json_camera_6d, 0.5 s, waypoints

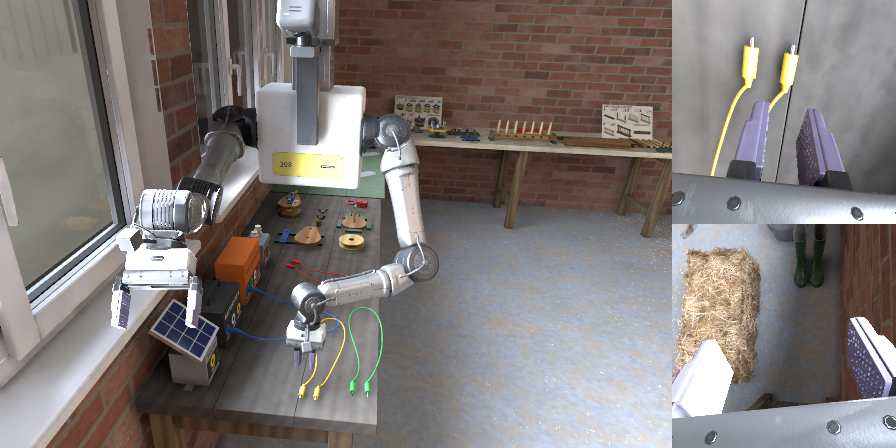R -270 143 696, 3 94 -34, -100 0 -9, 94. L -81 361 1214, -6 97 23, -99 -9 11, 26. Base. Camera 919, 3 -91 -42
{"right": {"position": [-0.270, 0.143, 0.696], "rotation": [0.081, -0.344, -0.936, -0.996, -0.001, -0.086], "gripper": 0.094}, "left": {"position": [-0.081, 0.361, 1.214], "rotation": [-0.125, 0.219, -0.968, -0.990, -0.088, 0.108], "gripper": 0.026}, "base": [0.000, 0.000, 0.000]}

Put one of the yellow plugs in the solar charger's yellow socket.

{"right": {"position": [-0.270, 0.143, 0.696], "rotation": [0.081, -0.344, -0.936, -0.996, -0.001, -0.086], "gripper": 0.094}, "left": {"position": [-0.089, 0.427, 1.221], "rotation": [-0.111, 0.022, -0.994, -0.991, -0.084, 0.109], "gripper": 0.026}, "base": [0.000, 0.000, 0.000]}
